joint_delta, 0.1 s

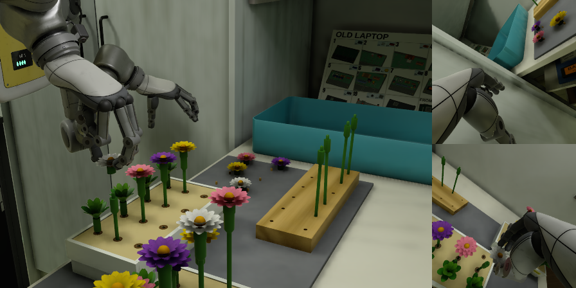R joints 62 104 -61 127 -112 63 -111, 484 -402 209, 0 0 -100, 95 -31 0, 30, tips 15 27 134, 26 74 135, 7 74 135, -11 45 62. L joints -1 7 -45 139 -51 -110 26, 396 206 72, 11 37 -92, -95 -24 -21, 104, tips 9 10 133, 25 -112 135, 6 -113 135, -11 -113 131. Torso joints 714. Base. Camera 769 -1013 459, -19 92 -34, 98 20 -1

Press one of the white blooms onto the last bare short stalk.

R500500500500500500500485t499507499i500496499m500497499r500500500 B500500500
